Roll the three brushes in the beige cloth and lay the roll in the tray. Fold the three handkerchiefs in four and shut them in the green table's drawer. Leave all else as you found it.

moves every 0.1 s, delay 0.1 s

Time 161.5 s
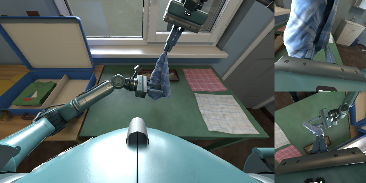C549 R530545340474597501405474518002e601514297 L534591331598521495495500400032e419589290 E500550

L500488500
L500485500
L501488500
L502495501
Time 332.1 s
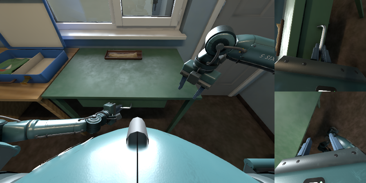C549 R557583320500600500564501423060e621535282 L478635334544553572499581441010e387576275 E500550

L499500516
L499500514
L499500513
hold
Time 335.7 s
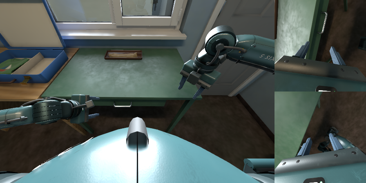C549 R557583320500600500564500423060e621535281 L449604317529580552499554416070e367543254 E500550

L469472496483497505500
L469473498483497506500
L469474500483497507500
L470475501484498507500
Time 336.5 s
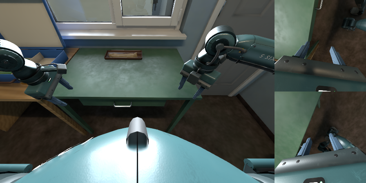C549 R557583320500600500564500423060e621535281 L425584317508598515498515401070e367537255 E500550

hold
hold
hold
hold
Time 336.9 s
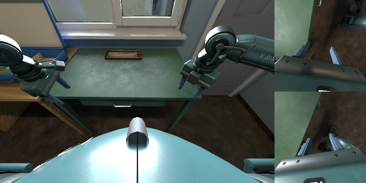C549 R557583320500600500564500423060e621535281 L424584318507599514499514401070e367537255 E500550

hold
hold
hold
hold
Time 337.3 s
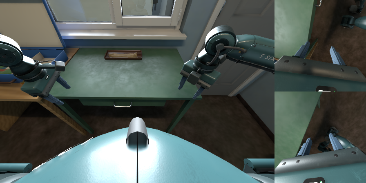C549 R557583320500600500564500423060e621535281 L424584318507599514499514401070e367537255 E500550

hold
hold
hold
hold
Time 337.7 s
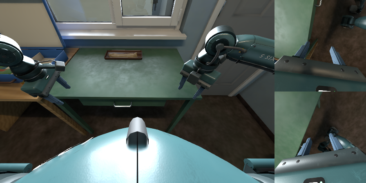C549 R557583320500600500564500423060e621535281 L424584318507599514499514401070e367537255 E500550

done
